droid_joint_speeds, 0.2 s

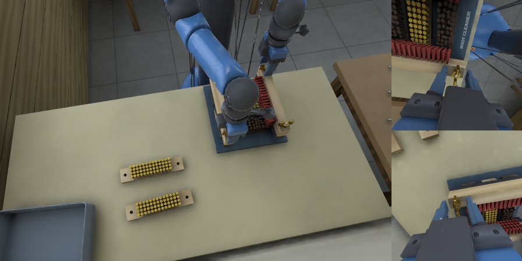R joints -16 14 86 0 -100 106, 505 -92 124, 0 0 -100, -100 1 0, 46. L joints -32 -19 121 0 -102 -59, 282 92 125, 0 0 -100, -100 1 0, 46. Torso joints 809. Base. Camera 757 -234 789, -38 5 -92, 17 99 -1

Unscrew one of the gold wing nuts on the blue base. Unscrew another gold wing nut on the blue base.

[0.00, 0.00, 0.01, 0.00, 0.00, 0.00, 0.94, -0.01, 0.00, 0.00, 0.00, 0.00, 0.01, 0.94, 0.000, 0.000, 0.000, 0.00]
